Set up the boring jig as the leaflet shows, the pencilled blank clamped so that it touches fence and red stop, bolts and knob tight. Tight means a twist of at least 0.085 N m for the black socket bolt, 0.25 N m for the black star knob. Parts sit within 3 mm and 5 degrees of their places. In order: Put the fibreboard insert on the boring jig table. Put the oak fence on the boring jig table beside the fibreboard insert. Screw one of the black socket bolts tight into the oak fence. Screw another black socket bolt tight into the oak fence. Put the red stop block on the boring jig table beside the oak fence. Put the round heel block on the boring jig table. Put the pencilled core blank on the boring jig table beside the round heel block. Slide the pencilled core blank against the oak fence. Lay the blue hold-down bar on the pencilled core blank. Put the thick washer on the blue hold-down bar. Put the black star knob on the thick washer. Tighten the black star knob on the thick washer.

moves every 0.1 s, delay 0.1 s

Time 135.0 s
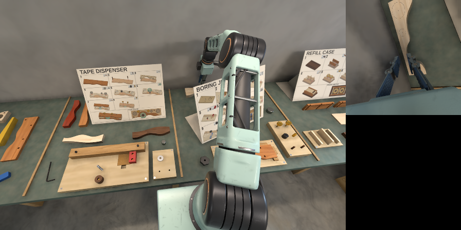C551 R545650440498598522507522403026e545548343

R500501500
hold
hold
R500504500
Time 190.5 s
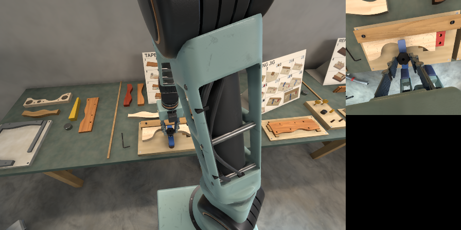C551 R497642343500600500597500523041e504503288

hold
hold
hold
R500500500500487500500e497501499
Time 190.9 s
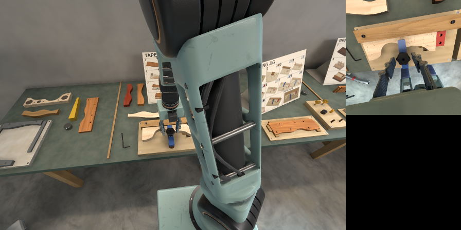C551 R497642343499600500597501523055e505503288

R500500500501465500500
R500500500501450500500
R501500500501446500500
R500500500500445500500
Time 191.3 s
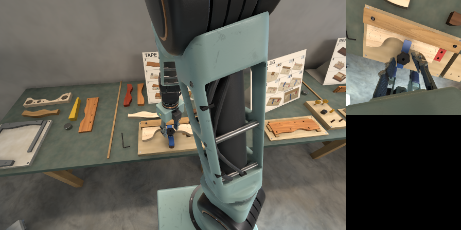C551 R497642343500600500563500577055e507503289

R499500500500446500500
R500500501500446501500
R500500500500445501500
R500500500501445500500
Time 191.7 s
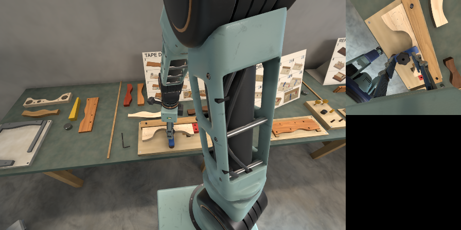C551 R497642343499600500487500599055e511502291

R500500500501445500500
R500500500500445500500
R500500500500446500500
R500500500500446500500
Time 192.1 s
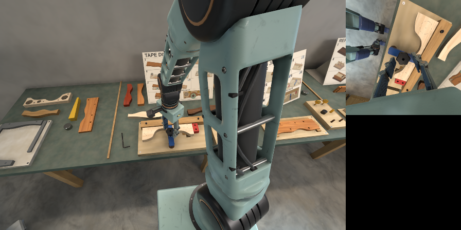C551 R497642343500600500419500559055e515502292

R500500499500445500500
R500500500500445501500
R500500500500445501500
R500500500500445500500
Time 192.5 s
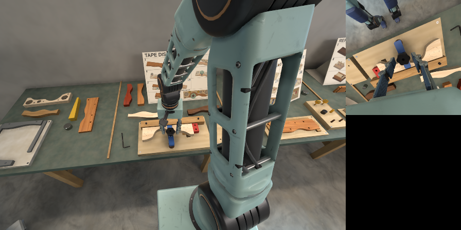C551 R497642343499600500402499479055e519502294

R500500500500446500500
R500500500500446500500
R500500500501445500500
R500500500501445500500
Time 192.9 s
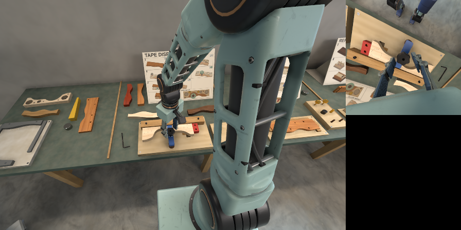C551 R496642343499600500449500414055e522502295

R500500500500446500500
R500500500500446500500
R500500500500446500500
R500500500500445500500
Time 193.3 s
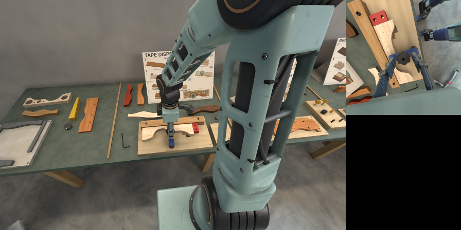C551 R496642342499600500527500404055e526502297

R500500500500445500500
R500500500500445500500
R500500500500446500500
R500500500500446500500
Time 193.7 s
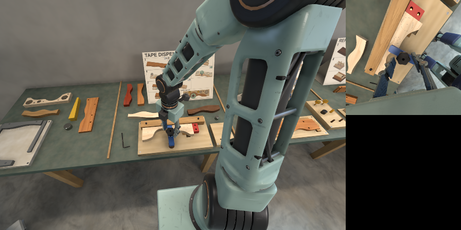C551 R496642342499600500589500455055e531503299

R500500500500445500500
R500500500500446500500e517504507
R500501500500446500500
R501501500500451500500e520506509
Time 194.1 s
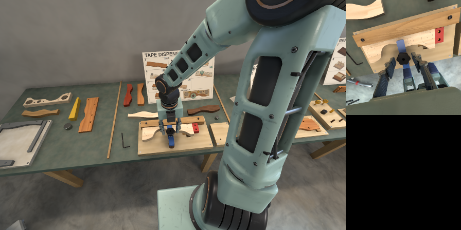C551 R496642342500600500594500535055e537505302

R500500500500461500500e525509512
R500500500500475500500e524509511
R500500501500489501500
hold
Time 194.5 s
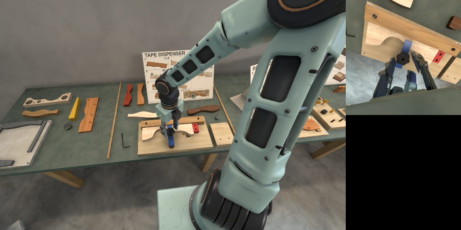C551 R496642342499600500572501569055e545508305

R500500500500500500500
hold
R500500500500500500472
hold
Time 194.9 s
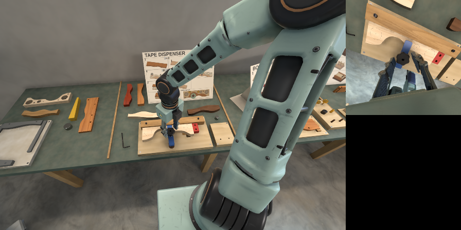C551 R496642342499600500572501569054e546508306

hold
hold
hold
hold
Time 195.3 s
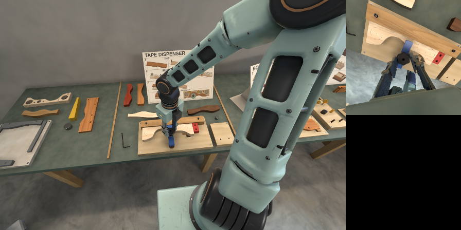C551 R496642342499600500572501569041e546508306

R501500500500514500500e501501501
R501500500500537500500
R501501500500553500500
R501500500500558500500
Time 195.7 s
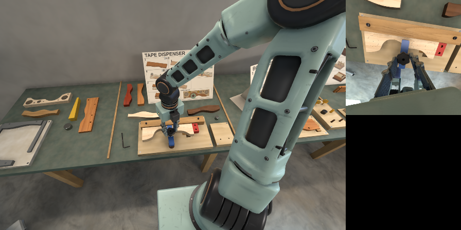C551 R496642342499600500596501529041e543507304

R501500500500558500500
R500500500500558500500
R500500500500558500500
R500500500500558500500
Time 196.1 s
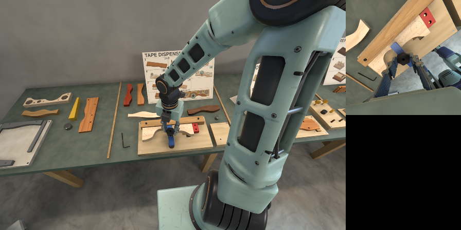C551 R496642342499600500584501446041e535504301

R500500500500559500500
R500500500500558500500
R500500500500558500500
R500500500500558500500
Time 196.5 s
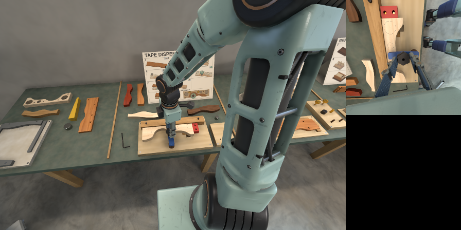C551 R496642342499600500512500401041e529503298

R500500500500558500500
R500500500500558500500
R500500500500558500500
R500500500500558500500
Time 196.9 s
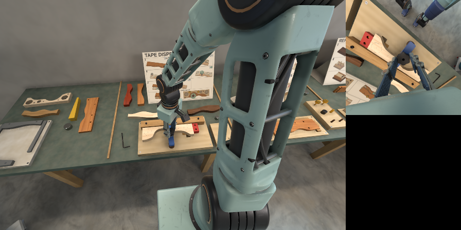C551 R497642342499600500432500427041e524502296

R500500500500558500500
R500500500500557500500
R500500500500558500500
R500500500500558500500
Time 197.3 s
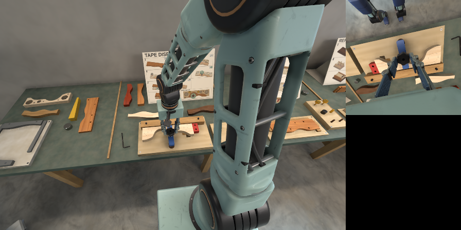C551 R497642342500600500400500504041e520502294

R501500500499559500500
R501500500499557500500
R501500500500558500500
R501500500500559500500
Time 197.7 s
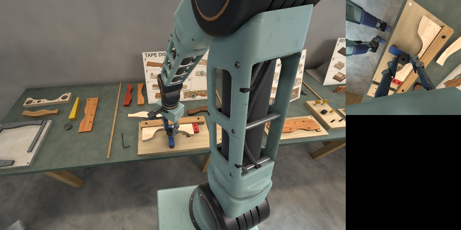C551 R497642343499600500439500580041e517502293

R501500500500558500500
R501500500499559500500
R501500500499558500500
R501500500499558500500
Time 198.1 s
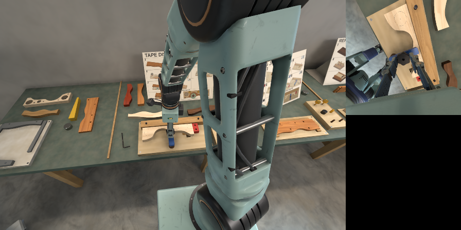C551 R497642343499600500521500598041e513502291

R501500500499559500500
R501500500498558500500
R501500500498552500500
R501500500498542500500e488502497
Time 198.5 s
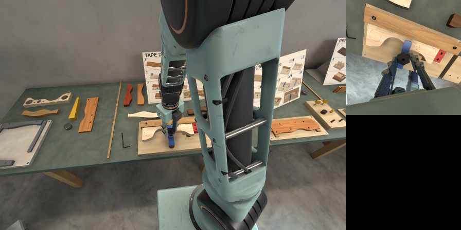C551 R497642343499600500587500549041e509503290

R501500500499527500500
R501500500499512500500
hold
hold
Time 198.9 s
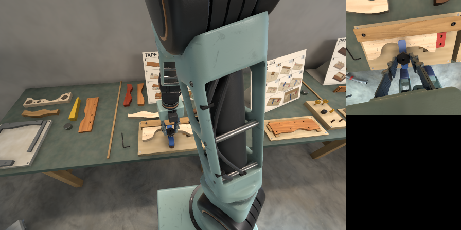C551 R497642343500600500597500526041e506503289

R501500499500500500514
hold
hold
hold
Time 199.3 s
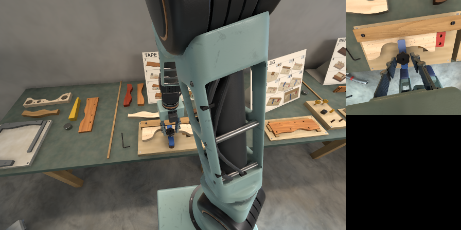C551 R497642343500600500597500525055e506503289

R499500500500495500500e496501499
R499500500500476501500e496501499
R499500500500455501500
R500500500500445500500
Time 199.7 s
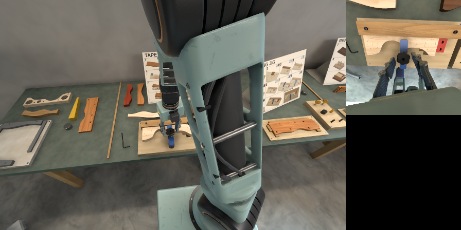C551 R497642343499600500582501557055e506503289

R501500501501443500500
R500500500501442500500
R500500500501442500500
R500499500500442500500
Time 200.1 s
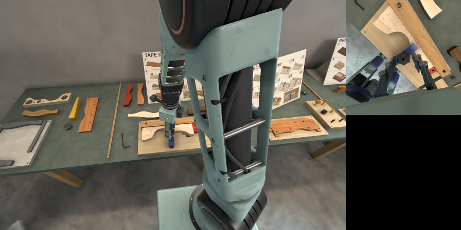C551 R497642343500600500511500599055e510502290

R500500500500442500500
R500500500500442501500
R500500500500442501500
R500500500500443500500
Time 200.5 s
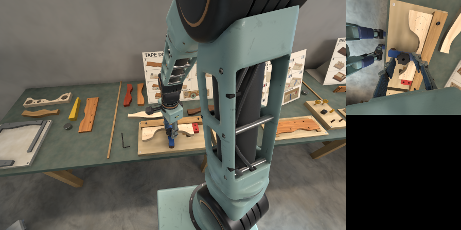C551 R497642343499600500431500572055e514502292

R500500500501443500500
R500500500501442500500
R500500500500443500500
R500500500500443500500
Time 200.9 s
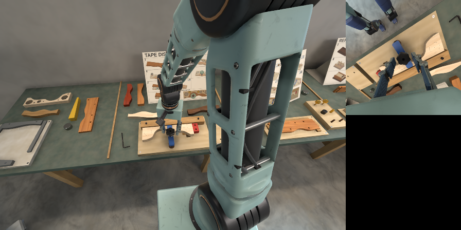C551 R497642343499600500400499494055e518502293

R500500500500442500500
R500500500500442500500
R500500500500442500500
R500500500500443500500
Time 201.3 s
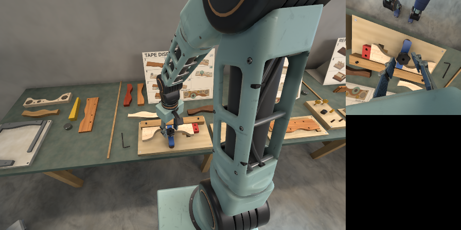C551 R497642343499600500439500420055e522502295

R500500500500442500500
R500500500500442500500
R500500500500443500500
R500500500500444500500
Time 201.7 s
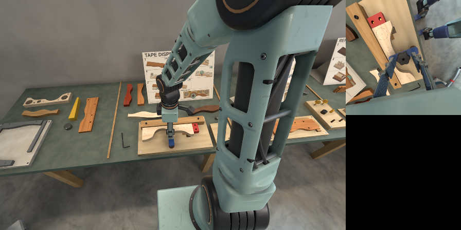C551 R496642342499600500521500402055e526503297

R500500500500443500500
R500501500500442500500
R500501500500442500500
R500500500500443500500
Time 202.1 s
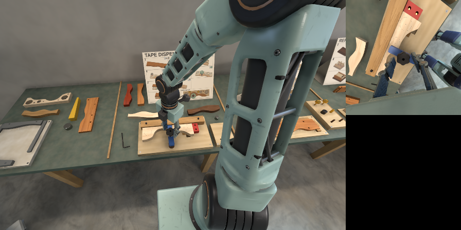C551 R496642342500600500588500453055e531503299

R500500500500445500500e519504508
R500500500500453500500
R501500501500466501500
R500500500500482501500
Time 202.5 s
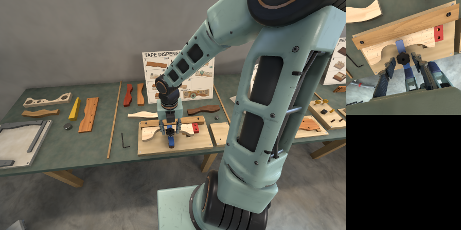C551 R496642342499600500598501521055e537505302

R500500499500494500500
hold
R500500500
R500500500500501500472
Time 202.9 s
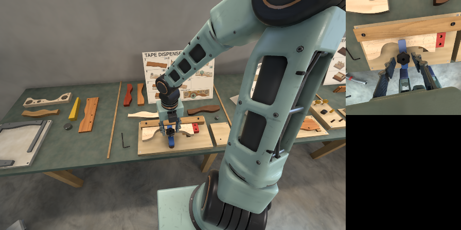C551 R496642342499600500597501526055e538505302

hold
hold
hold
hold
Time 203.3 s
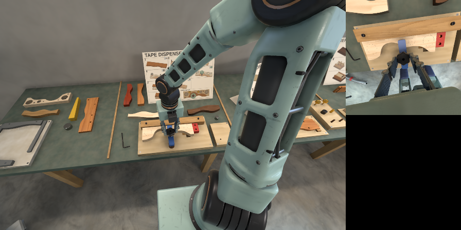C551 R496642342499600500597501526041e537505302

hold
R500501500500504500500
R500501500500523500500
R500501500500544500500
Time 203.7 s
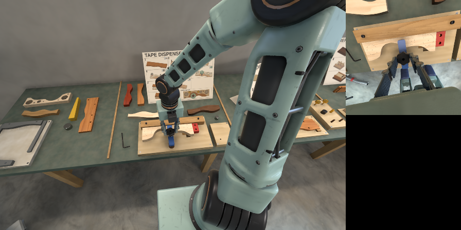C551 R496642342499600500599501512041e536505301

R500501500500555500500
R500500500500557500500
R500500500500557500500
R500500500500556500500
